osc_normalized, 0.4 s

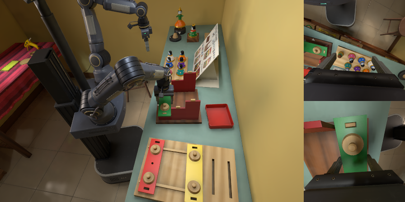R 431 -99 874, 0 0 -100, -98 20 0, 73. L 381 249 1081, 0 0 -100, 0 100 0, 110. Base. Camera 361 -833 1670, -1 69 -72, 99 -11 -12

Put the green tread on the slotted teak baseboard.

[0.000, 0.003, 0.000, 0.000, 0.000, 0.000, -0.55, 0.000, 0.000, 0.000, 0.000, 0.000, 0.000, -1.00, 0.000, 0.000, 0.000]
